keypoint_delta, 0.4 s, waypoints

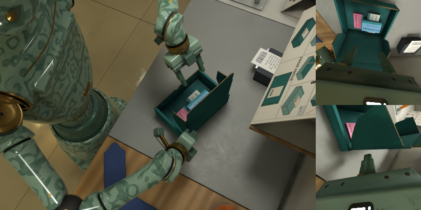R 16 1028 313, 40 66 63, 51 -74 45, 0. L 21 921 481, 30 91 -30, 78 -5 63, 64. Base. Camera 1161, -9 92 38, 100 10 0

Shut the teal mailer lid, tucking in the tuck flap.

R500499500 L474484493522479475511506516 B500500500
